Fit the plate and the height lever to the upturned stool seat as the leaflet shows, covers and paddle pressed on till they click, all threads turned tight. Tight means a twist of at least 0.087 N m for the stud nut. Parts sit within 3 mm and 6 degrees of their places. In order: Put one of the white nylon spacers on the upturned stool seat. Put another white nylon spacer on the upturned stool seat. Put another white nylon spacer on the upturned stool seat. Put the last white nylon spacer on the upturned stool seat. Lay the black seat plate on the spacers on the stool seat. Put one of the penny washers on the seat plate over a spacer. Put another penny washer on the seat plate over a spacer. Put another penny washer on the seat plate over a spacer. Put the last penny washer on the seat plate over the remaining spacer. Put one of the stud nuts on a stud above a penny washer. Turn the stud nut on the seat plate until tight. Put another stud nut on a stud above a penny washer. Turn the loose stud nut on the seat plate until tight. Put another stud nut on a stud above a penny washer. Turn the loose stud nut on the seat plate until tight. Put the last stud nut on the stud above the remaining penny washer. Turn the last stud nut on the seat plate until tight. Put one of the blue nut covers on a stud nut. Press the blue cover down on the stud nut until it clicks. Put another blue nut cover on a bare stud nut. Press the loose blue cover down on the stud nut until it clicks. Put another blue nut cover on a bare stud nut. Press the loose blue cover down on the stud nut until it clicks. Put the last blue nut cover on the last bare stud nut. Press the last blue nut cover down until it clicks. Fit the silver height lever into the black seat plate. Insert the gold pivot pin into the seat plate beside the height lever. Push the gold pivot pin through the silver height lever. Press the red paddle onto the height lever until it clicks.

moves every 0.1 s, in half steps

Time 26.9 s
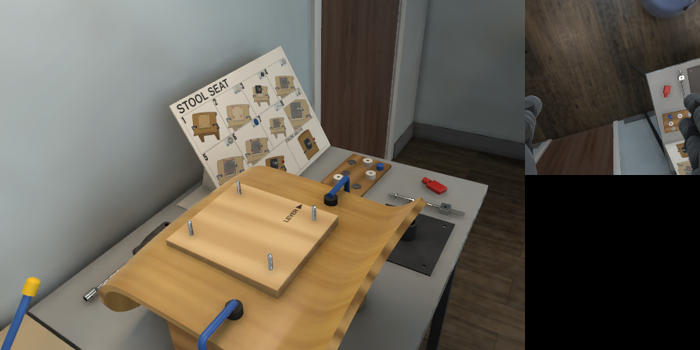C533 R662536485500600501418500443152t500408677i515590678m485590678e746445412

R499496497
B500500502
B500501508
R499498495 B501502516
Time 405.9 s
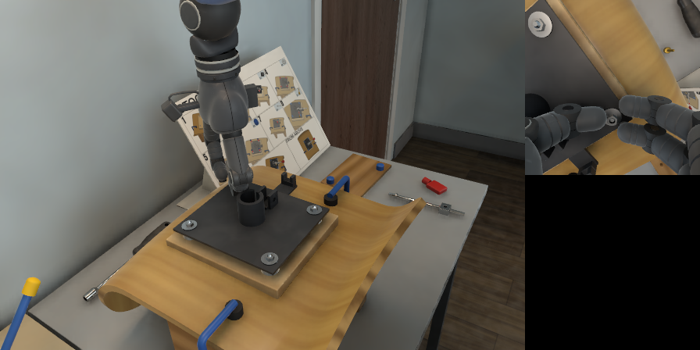C533 R483599398501600500471500596011t500482659i515515660m485516660e572441392

hold
Ri500495500m500495500
Rt500504500i500494500m500495500
Rt500500499i500499499m500499499
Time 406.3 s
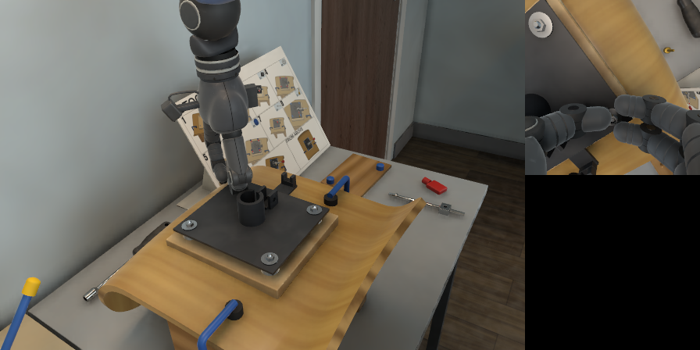C533 R483599398501600500471500596001t500487659i515510660m485512661e572441392

Rt500502498i500499499m500497498
Rt500504496i500499498m500496496
Ri500498498m500495497
R503498499500518500500e503524539
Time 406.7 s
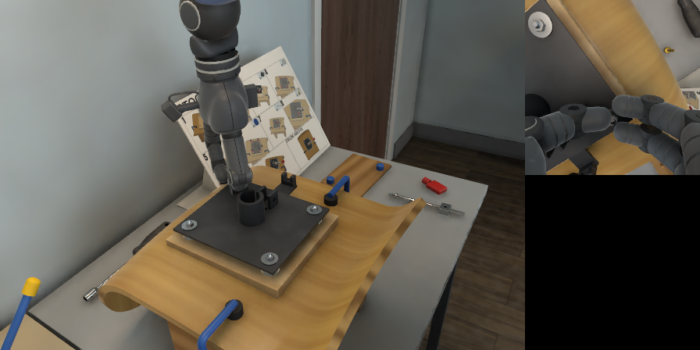C533 R483599398501600500471500596001t500487658i515508658m485512661e572441392

R502496501500544500500t500505497i500498499m500494497e521554588
R502496504502568501500e523564596
R503498506502590501500
R504498505502600501500
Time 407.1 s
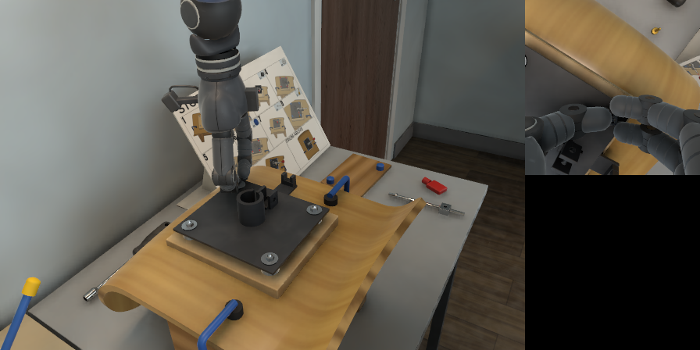C533 R483599399500600500508500600000t500487658i515507658m485512661e578451408

R504498505502602501500
R506498506500602500500
R507498504500602500500
R510498503501602498500
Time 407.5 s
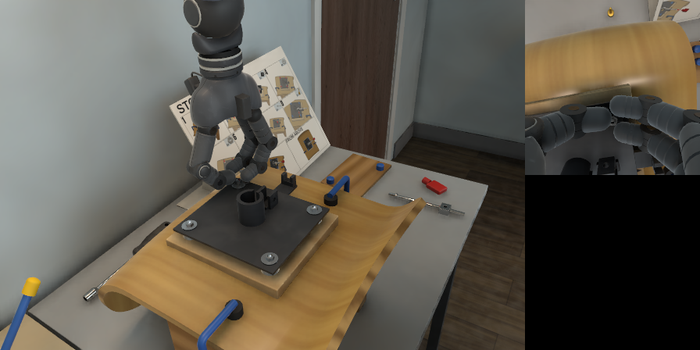C533 R483599400500600499581501559000t500487658i515507658m485512661e581459417

R510498503501602498500
R509498501503598499500e504532530
R510498499502598501500e503530527
R510498499502596501500
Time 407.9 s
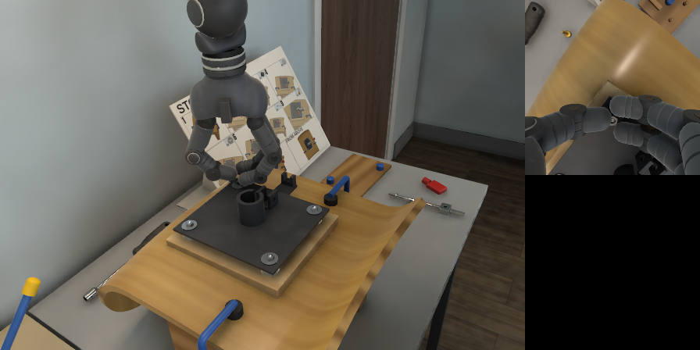C533 R484599401500600500600500497000t500487658i515507658m485512661e583465424

R511498497500598500500
R509498496501598498500
R510498494501596498500
R508498493500592500500
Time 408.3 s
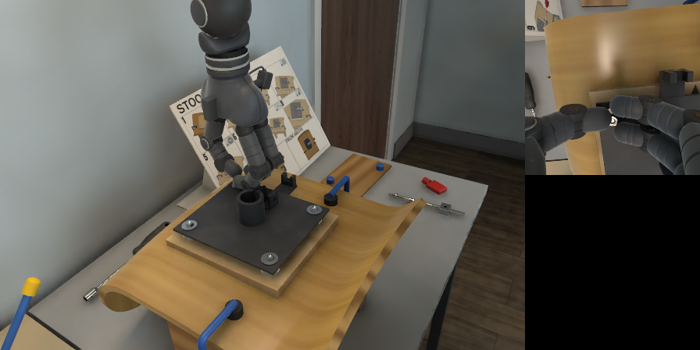C533 R486599400500600500566500425000t500487659i515507658m485512661e585472430

R507498492500588500500e498518511
R507498492500588500500e494508503
R505498491503594499500e492518509
R502498492502598501500e492530518
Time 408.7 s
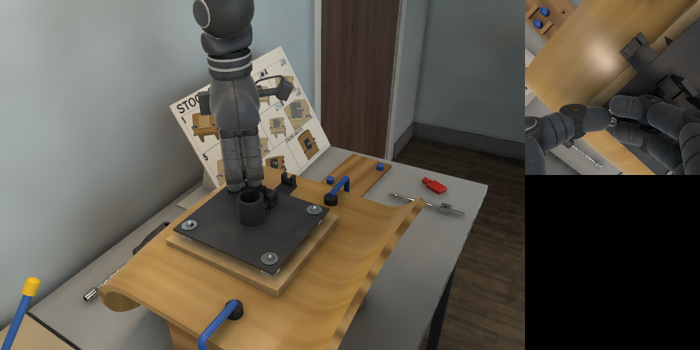C533 R486599399500600500505500400000t500487659i515507658m485512661e585475432

R502498492500598500500e494534519
R500498493500596500500e492532518
R500498493500598500500
R498498492500598500500
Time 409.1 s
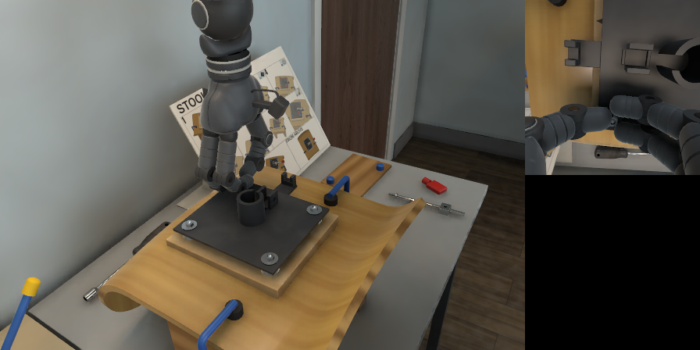C533 R486599398500600500437500423000t500488658i515507658m485513661e584481436

R497498494500598500500
R496498495502598501500
R495498497502598501500m500492496e489528512
R495498497500598500500
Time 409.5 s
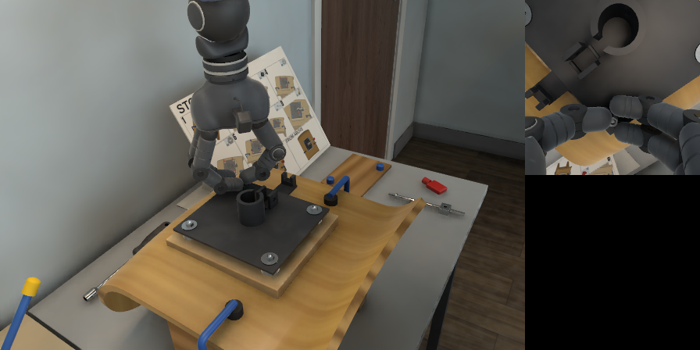C533 R485599397500600500401500485000t500488658i515507658m485513661e582487439

R496498500500590500500
R498498499500558500500
hold
hold
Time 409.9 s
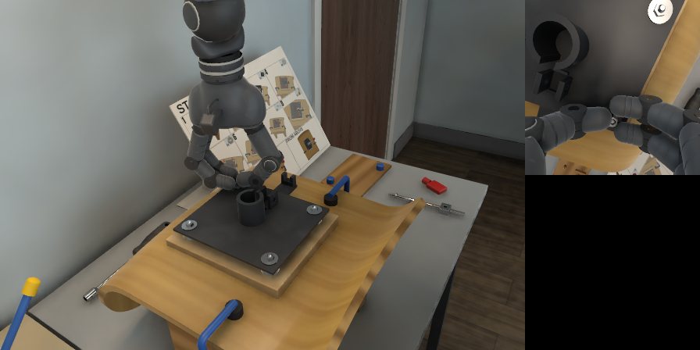C533 R484599397500600500404500528000t500488658i515507658m485513661e581491440

hold
R503498499500494500500t500502499m500496498e500486493
R503498499500484500500t500499500m500499500e501474487
R505498499500466500500t500498500i500502500m500502500
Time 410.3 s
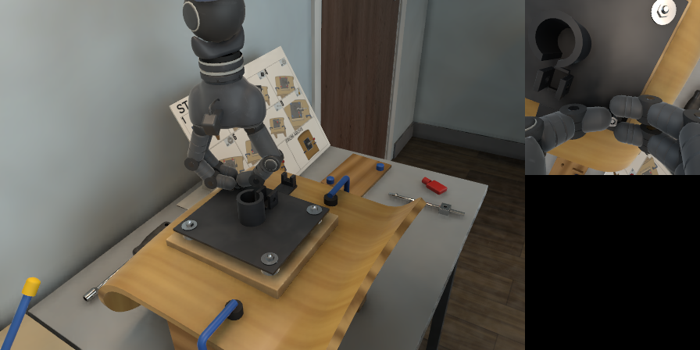C533 R484599397500600500403500523000t500487659i515507658m485512660e581487438

R507496500500446500500t500497500i500503500m500504500
R507496500499424502500t500496500i500505500m500505500
R508496498499410502500i500506501m500503500e506478490
R510492499500404500500i500506502m500501500
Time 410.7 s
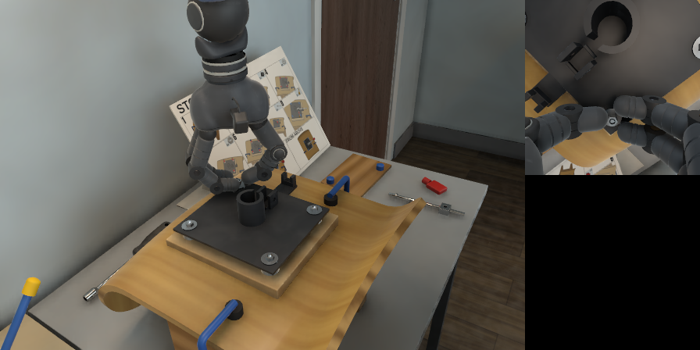C533 R485600397500600500402500480007t500484659i515510658m485516661e583483436

R508488502500402500500
R505486503498402499500
R507484504500402500500e506468481
R507486504500402500500i500501501e505466480
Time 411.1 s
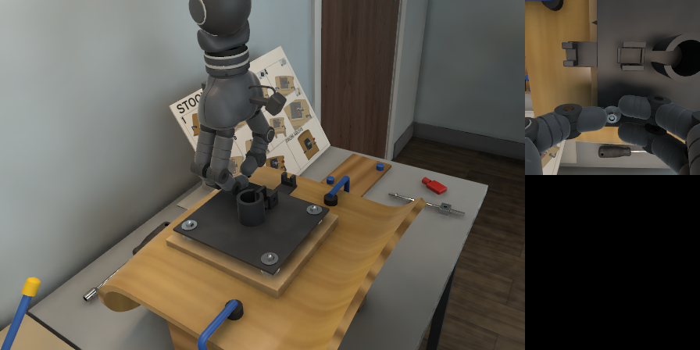C533 R486597398500600500448500415011t500483658i515515659m485517661e585475432

R504488505500402500500e502470480
R502494504498402499500e499476481
R501498505498402499500
R501496505499402502500
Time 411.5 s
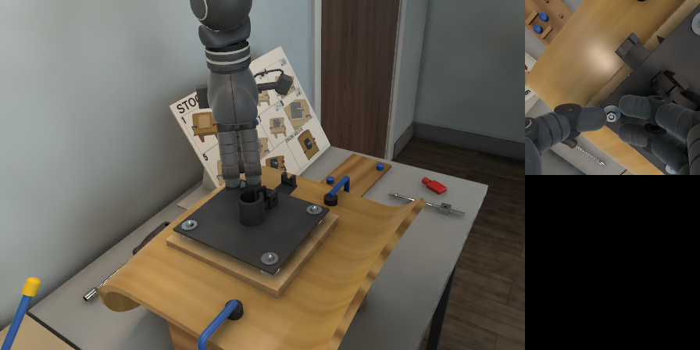C533 R486597399501600500509500400011t500483658i515516660m485517661e585469427

R500498504499402502500
R501504503500402500500e487476479
R498508503500400500500
R497508501500402500500
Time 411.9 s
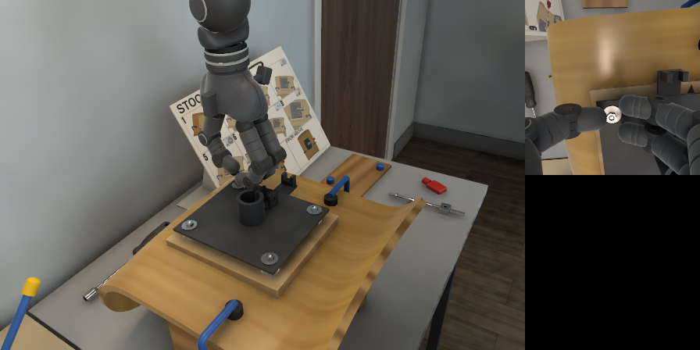C533 R485598400500600500579500439011t500483658i515516660m485517661e584463422

R498508503499402502500e484480475
R497504501499402502500
R497498498499402502500
R497496498500400500500
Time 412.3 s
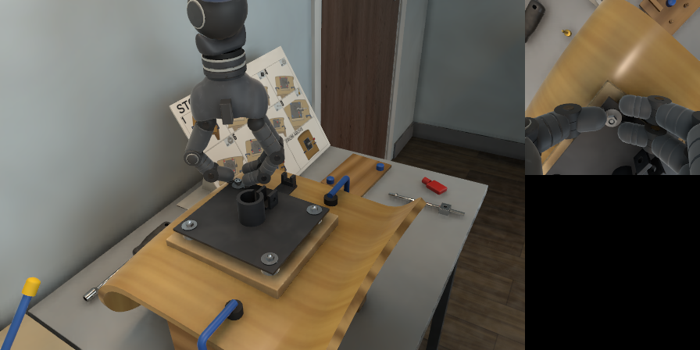C533 R484599401500600500600500509011t500483658i515516660m485517661e581457416

R497496498500400500500
R497496494498398499500
R498496492497398501500e480476463
R499498495499398502500
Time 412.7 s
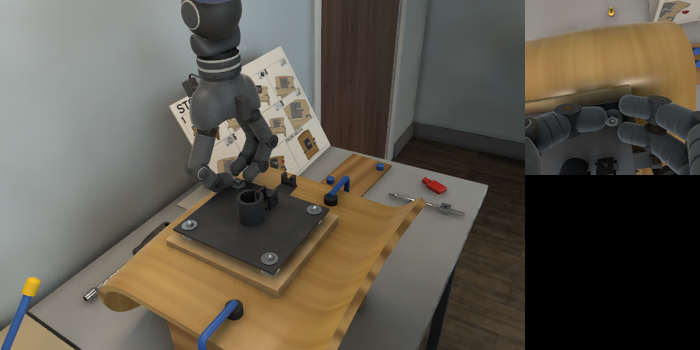C533 R483599400501600500566500575011t500483658i515516660m485517661e577450407

R501496494499398502500
R502496492498398499500
R502496492498398499500
R502496492499402502500
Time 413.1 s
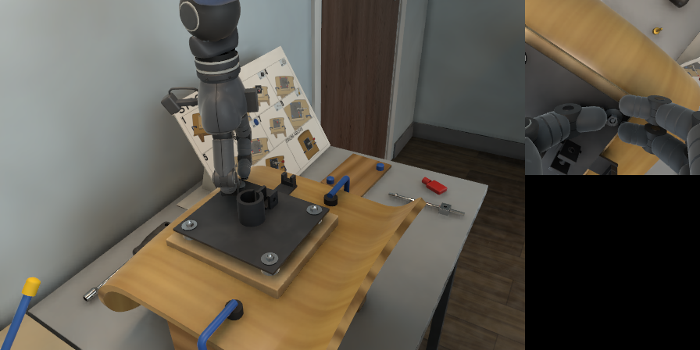C533 R483599399501600500497500600011t500483658i515516660m485517661e574445398

R501496494499430502500
R504496498
R503498499500496500500
hold
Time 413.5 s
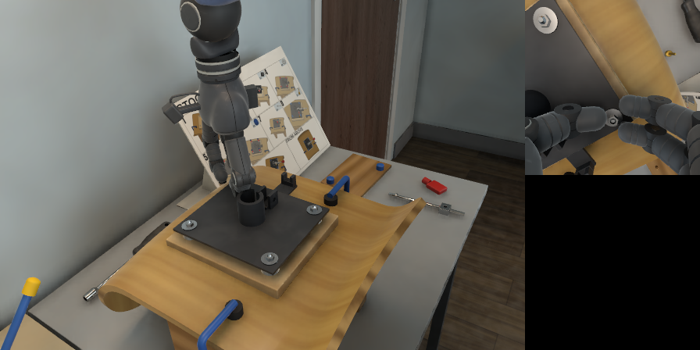C533 R483599398500600500466500594011t500483658i515516660m485517661e573442395

Rt500503500i500497500m500497499
Rt500505500i500495500m500494499
Ri500495500
Rt500504500i500495500m500495500
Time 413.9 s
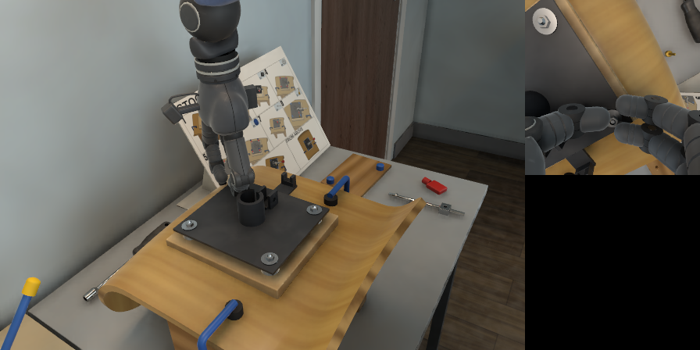C533 R483599398500600500466500594003t500487658i515512660m485513660e573442395

Rt500504500i500495500m500501500
Rt500499499i500500499m500499499
Rt500501498i500500499m500497498
Rt500503497i500499498m500495497
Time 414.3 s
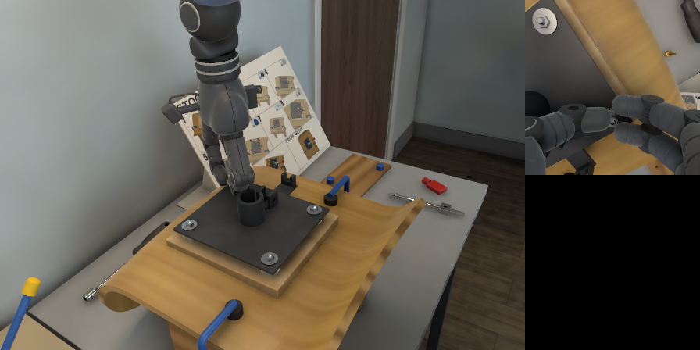C533 R483599398500600500466500594001t500487658i515509659m485513660e573443395

R503496499500502500500i500497499
R503496499500522500500t500505498i500497499m500495498e507528543
R503496502500548500500e522560591
R503496506500574500500m500494498e521566593
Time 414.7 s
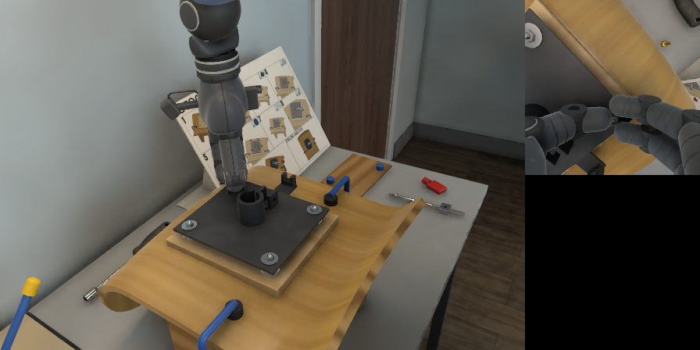C533 R483599399500600499490501599000t500488658i515506658m485513660e576448404

R503498506502592501500i500499500m500493497
R504498505502602501500
R504498505502604501500t500506497
R506498506501602498500i500499500
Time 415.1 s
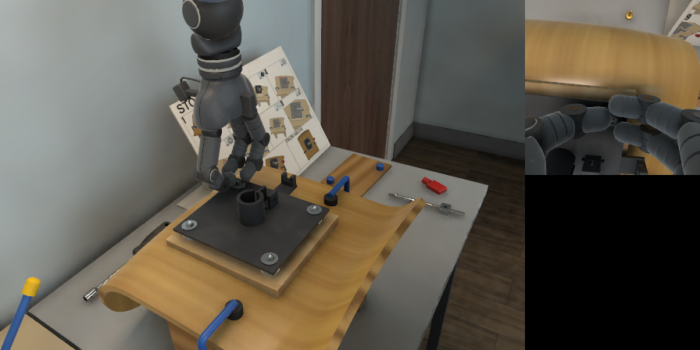C533 R483599400500600500561500579000t500487659i515505658m485512661e580457416

R507498504501600498500
R508498502502598501500
R508498502502598501500
R511498502500598500500
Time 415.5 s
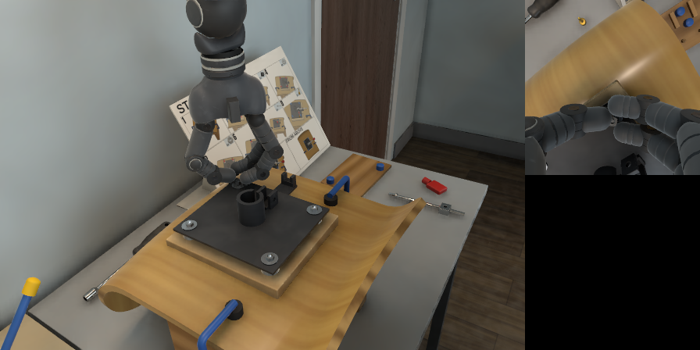C533 R484599401500600499598501518000t500488659i515505658m485512661e583464423

R509498501501600498500e501532526
R510498499501600498500e500530523
R509498496503598499500
R509498496502598501500
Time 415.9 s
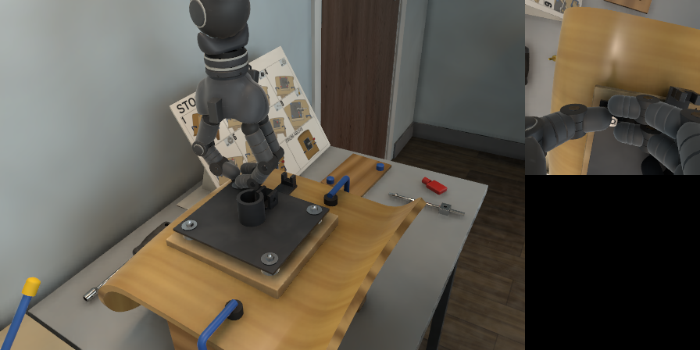C533 R485599401500600500585500447000t500488659i515505658m485513661e584470429

R509498496500596500500
R507498495500590500500e497516510
R506498494501588498500e494506503
R505496491501586498500e494518510
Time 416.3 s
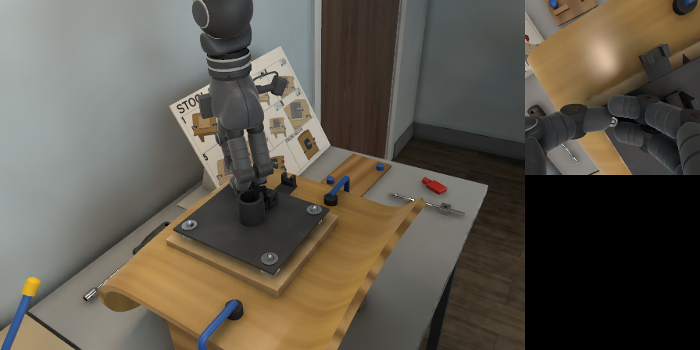C533 R486599400500600500532500405000t500488659i515505658m485513661e585474431

R505498491500590500500e496530519
R504498493502592501500
R502496492502594501500
R501496491500596500500
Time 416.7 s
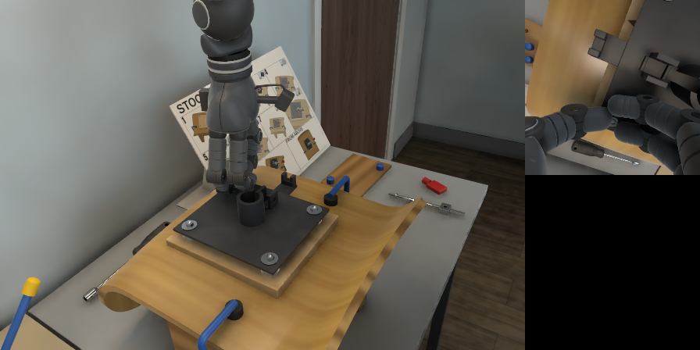C533 R486599398500600500464500407000t500488659i515505658m485513661e585480435

R500498493500596500500
R498498492500598500500
R497496494500598500500e489528512
R496496495500598500500
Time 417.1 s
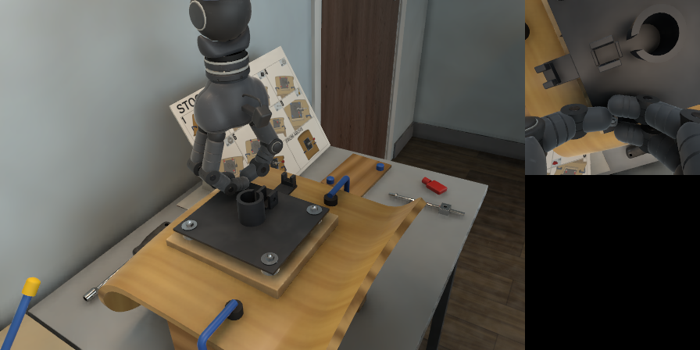C533 R485599397500600500411500455000t500488659i515505658m485513661e583486438

R495498497502596501500
R495498497502594501500
R496498500500590500500e491504499
R496496500500568500500e495474485
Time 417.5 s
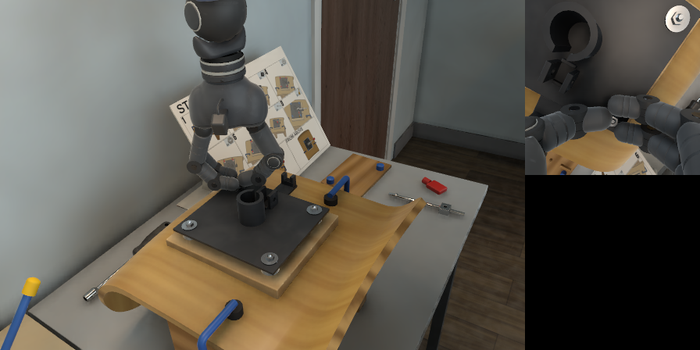C533 R484599397500600500401500513000t500488659i515505658m485513661e582490440

R498496499502534501500
R501496498
hold
hold
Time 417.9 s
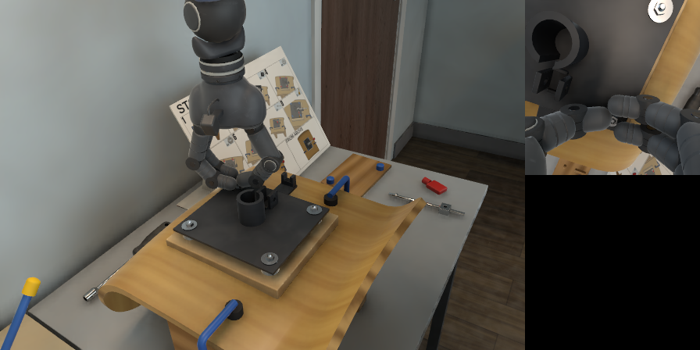C533 R484599397500600500404500528000t500488659i515505658m485512661e582487438

R503496499500492500500t500503498m500496499e498488492
R503496499500484500500t500501500m500499500e499468481
R504496498500466500500t500498500i500502500m500502500e502454473
R505496499500446500500t500497500i500503500m500504500
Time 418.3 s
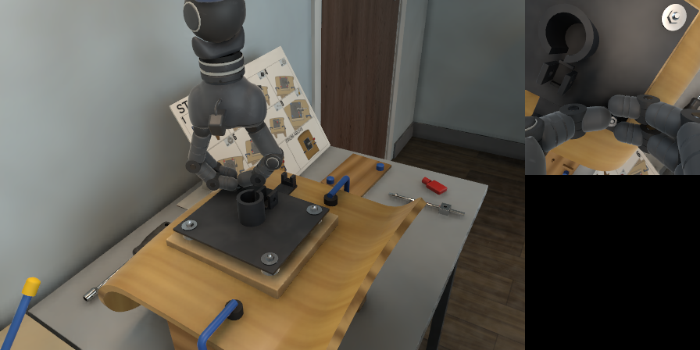C533 R484599397500600501401500510000t500487659i515506658m485513661e582480434

R507498500498424499500t500496500i500505500m500505500
R509498501497410501500t500496500i500508501e505478487
R509494501499406502500i500508501m500501499
R509486501500410500500t500499499i500506501e506488494
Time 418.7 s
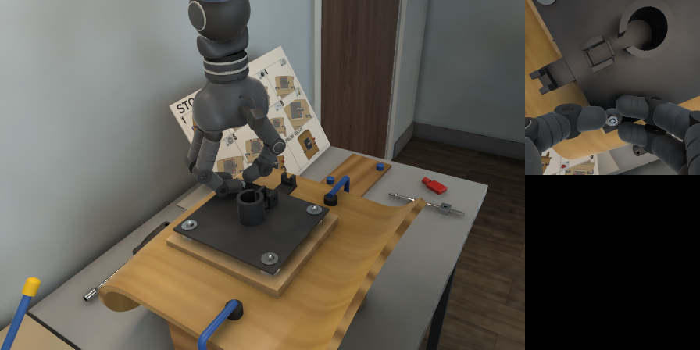C533 R485599397500600500415500448010t500482659i515514659m485517661e583473430

R506484501500412500500i500503501e504494498
R505486503500408500500e504482489
R507486504500404500500e504472481
R507488504498402499500e500472479
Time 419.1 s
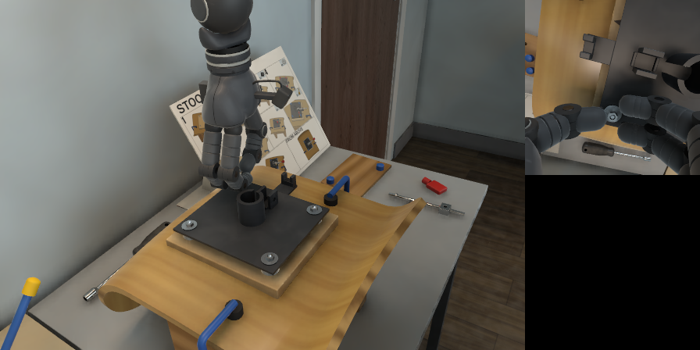C533 R486597398500600500468500405011t500482658i515516660m485516660e585469428

R504492505498402499500e499474478
R501498505500404500500e496478479
R501498505500402500500
R500496504499402502500
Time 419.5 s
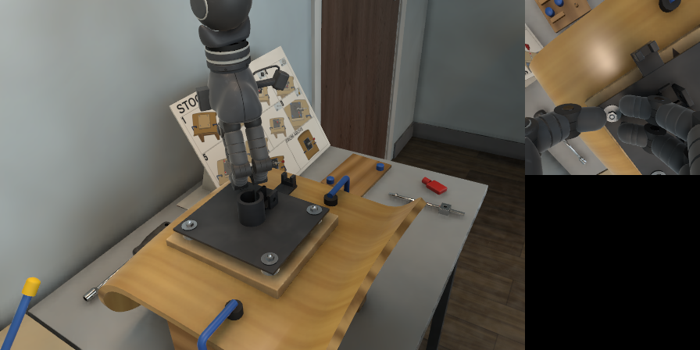C533 R486597400500600500540500408011t500482658i515516660m485516660e585463422

R500502504499404502500e488478477
R500508504500402500500
R496508502500402500500
R497508501499402502500
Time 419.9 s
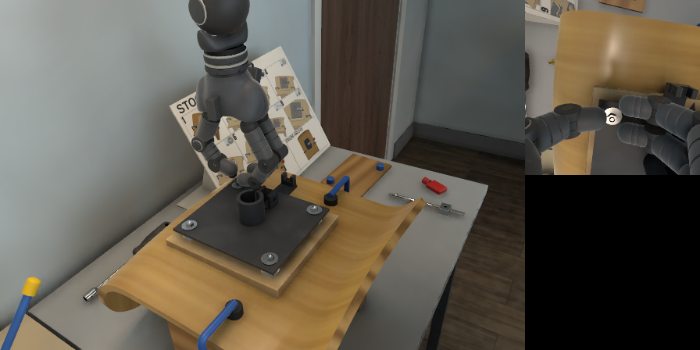C533 R485599401500600500591500458011t500482658i515516660m485516660e582457417

R497506501499400502500e481480473
R498500499500402500500
R497496498500402500500
R495496497497400501500
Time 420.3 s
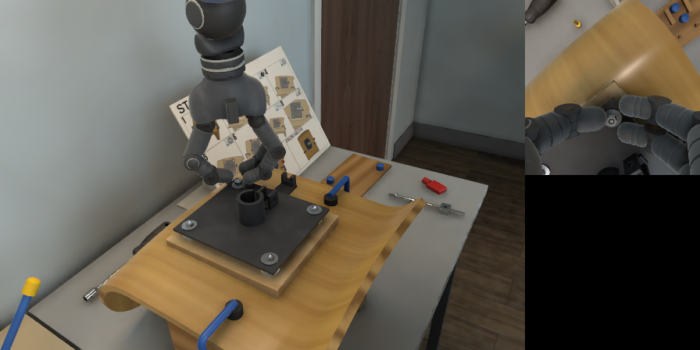C533 R484599401500600500595500531011t500482658i515516660m485516660e579451409

R496496495497398501500e478478462
R499496495500398500500
R500496493500398500500
R500496493499398502500
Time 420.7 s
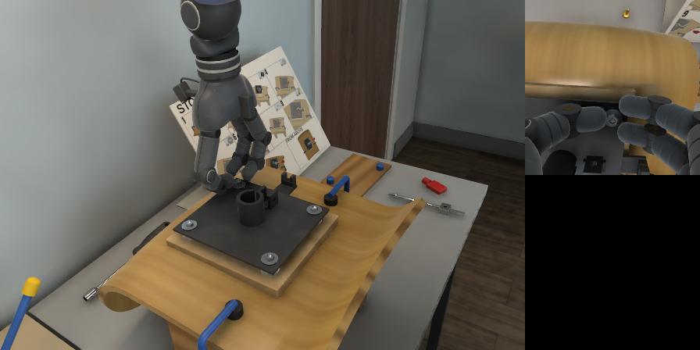C533 R483599400501600500547500588011t500482658i515516660m485516660e575445400

R501496494499398502500
R503496495500398500500
R502496492498398499500e474482457
R502496492498422499500
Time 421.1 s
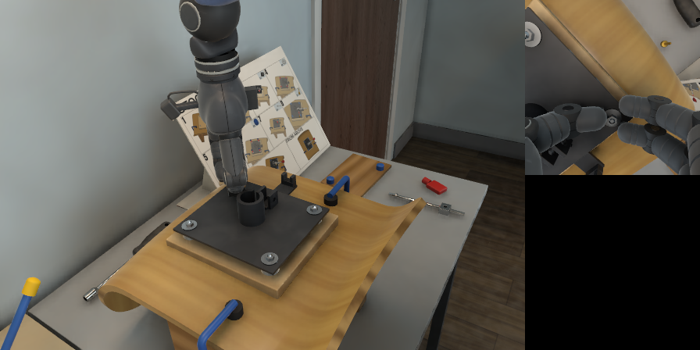C533 R483599399501600500475500597011t500482658i515516660m485516660e571440390

R505496496499462502500
R503498499499490502500
R503498499
hold
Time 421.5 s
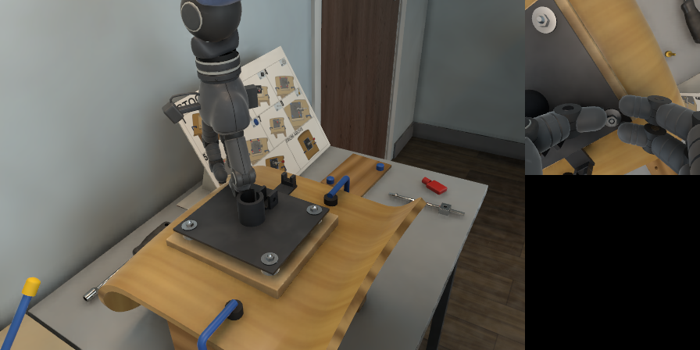C533 R483600398500600500466500594011t500482658i515516660m485516660e570439388

Rt500505500i500496500m500495500
hold
Rt500505500i500495500m500495500
Rt500504500i500495500m500495500
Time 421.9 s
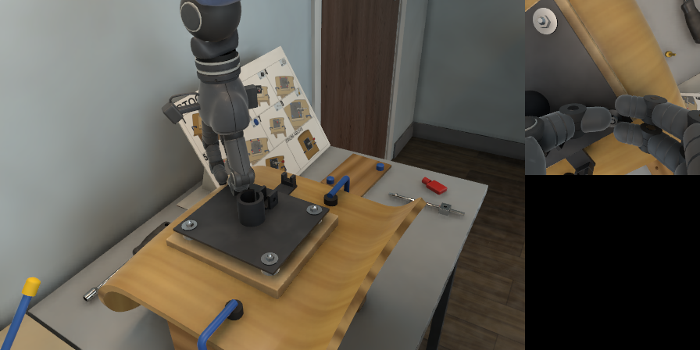C533 R483599398500600500466500594003t500487658i515512660m485513661e570439388

Rt500499500i500495500m500500499
Rt500500499i500501500m500498499
Rt500502498i500500499m500497498
Rt500504497i500499498m500495497
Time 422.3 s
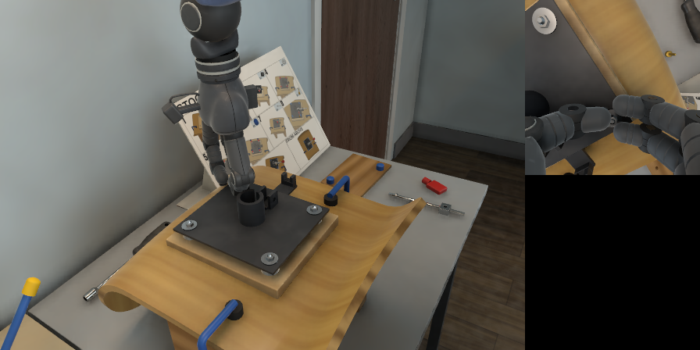C533 R483600398500600500466500594001t500487658i515509659m485512660e570439388

R503496499500514500500t500505497e503520532
R502496501500540500500i500498499m500494497e521548584
R502496504502568501500e526560600
R503496506502588501500
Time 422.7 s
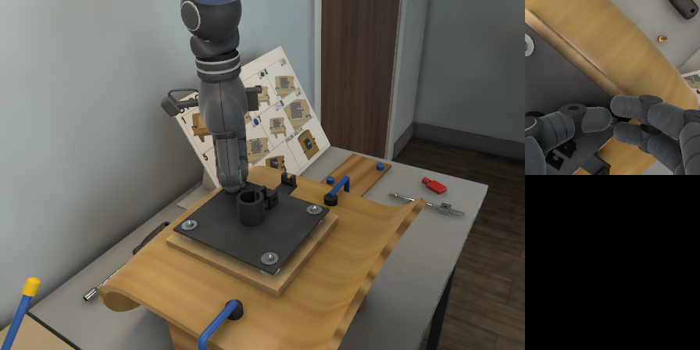C533 R482599399500600500493500600000t500487658i515507658m485512661e575446401

R503496506501600498500i500499500
R504498505501604498500
R507498504502602501500t500506497
R507498504502604501500
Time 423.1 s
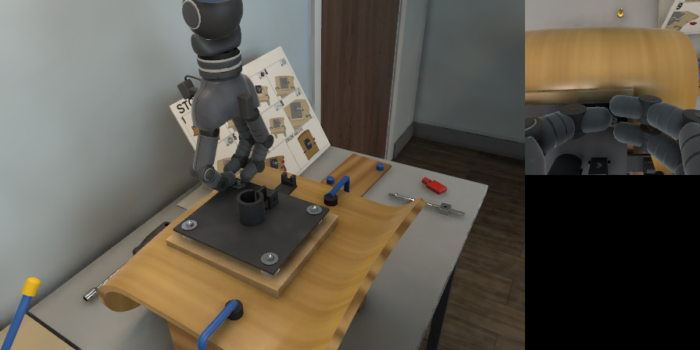C533 R483599400500600500571500571000t500487658i515507658m485512661e579453412

R509498505502602501500
R510498503501600498500
R511498502501600498500
R509498501500600500500e505532531
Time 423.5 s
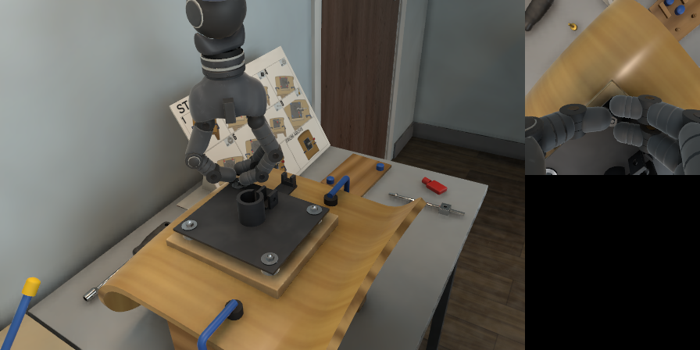C533 R484599401500600499600500503000t500487659i515506658m485512661e582461420

R510498499502598501500e505532528
R511498497503598499500
R509498496501598498500
R509498496500600500500
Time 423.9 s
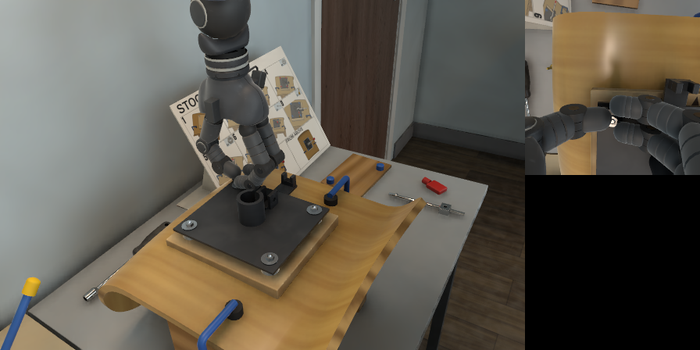C533 R485599401500600500576500435000t500488659i515506658m485513661e584467426

R508498493502598501500
R508498493500598500500e497532521
R507498492500594500500
R504498493500588500500e493520512
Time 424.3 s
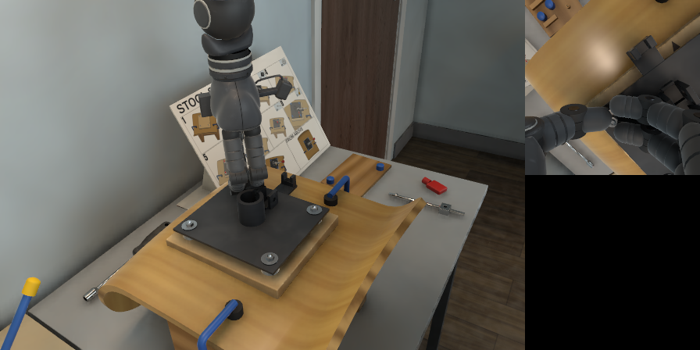C533 R486600399499600500515500401000t500488659i515506658m485513661e585473431

R504498493501586498500e491510504
R502498492501590498500e491516508
R501498491502596501500e492530518
R500498493502598501500e493534521
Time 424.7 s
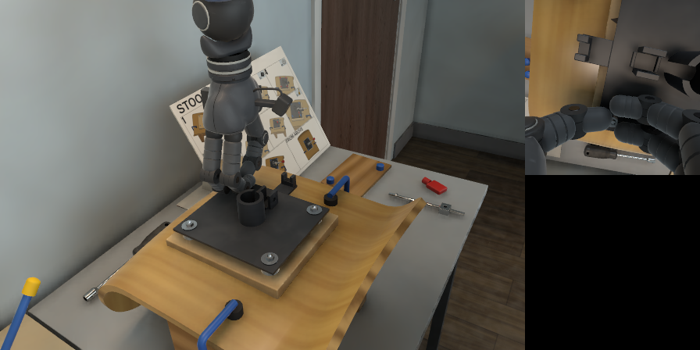C533 R486600398500600500448500415000t500488659i515506658m485513661e585476433

R499498495500598500500
R497498494500598500500
R496498495500600500500
R495498497502598501500e489530515
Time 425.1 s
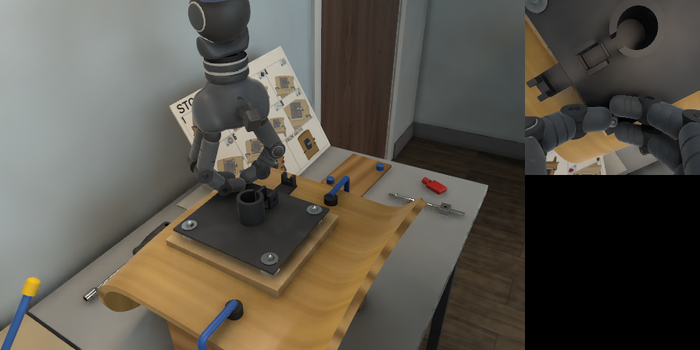C533 R485600397500600500404500472000t500488659i515506658m485513661e583483437

R494498499502600501500
R496498500500596500500
R497498501500564500500
R500498500500526500500
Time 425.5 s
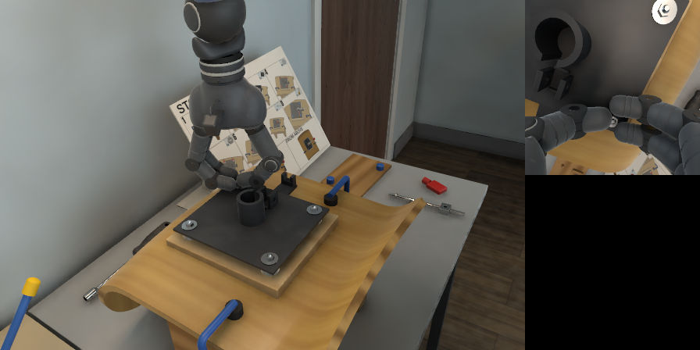C533 R484600397500600500404500527000t500488659i515506658m485513661e582488439

hold
hold
R503498499500494500500t500504498e500486493
R503498499500484500500t500502499m500497499e499466481
